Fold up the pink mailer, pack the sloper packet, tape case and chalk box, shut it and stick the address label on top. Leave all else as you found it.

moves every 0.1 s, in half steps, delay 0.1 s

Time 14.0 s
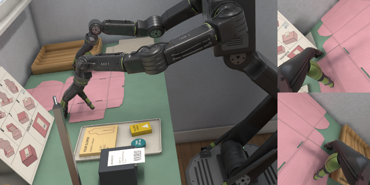C528 R406701717513599500401513499096t515488623i521606624m504606625r487607622l472604602e498662730 L408700614513599500599487500096t515512623i521394624m504394625r487393622l472396602e493640577

hold
hold
R517506500 L516506501
R530504500 L528504501
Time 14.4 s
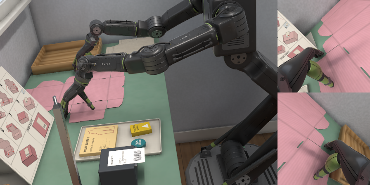C528 R406701717512599500401512500096t515488623i521606624m504606625r487607622l472604602e498662730 L408700614512599500599488500096t515512623i521394624m504393625r487393622l472396602e494640577

R526502501 L526502501
Rm501495502 Lm501505502
Rm501494502 Lm501506502
Lm501506502
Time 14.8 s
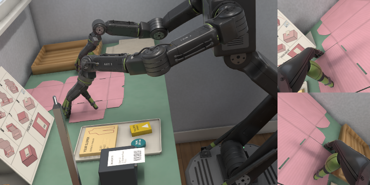C528 R409701717512599500401512500096t515488623i521606624m504610625r487607622l472604602e501666732 L411700614513599500599487500096t515512623i521394624m504390625r487393622l472396602e495640573

Rm500493502 Lm500507502 B499500500
Rm500492502 Lm500507502 B490500500
Lm500508502 B475500500
Rm500490502 B462500500
Lm501510502 B457500500
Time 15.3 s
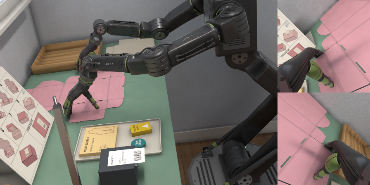C528 R412701717512599500401512499096t515488623i521606624m504610625r487607622l472604602e505665733 L414700615512599500599488500096t515512623i521393624m504389625r487393622l472396602e500640572

Rm500491502 Lm501510501 B462500500
B476500500
Lm500502500
Rm500499500 Lm499500500
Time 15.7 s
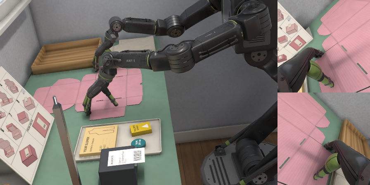C528 R431701717513599500401513499096t515488623i521606624m504601627r487607622l472604602e521665732 L433700615513599500599487500096t515512623i521394624m505399626r487393622l472396602e515641573

Rm500501499 Lm499498500
Rm500507499 L502506499m500492500
Rm500512499 Lm500490500
Rm500513499 Lm500488500
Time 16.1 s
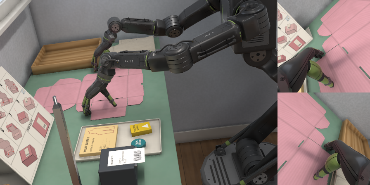C528 R429701717513599500401513500096t515488623i521606624m504595626r487607622l472604602e520665732 L431700615513599500599487500096t515512623i521394624m504404626r487393622l472396602e515640574

R503504500m500512499 Lm500488499
Rm500510499 Lm500489499
Rm500509499 Lm500489499
hold
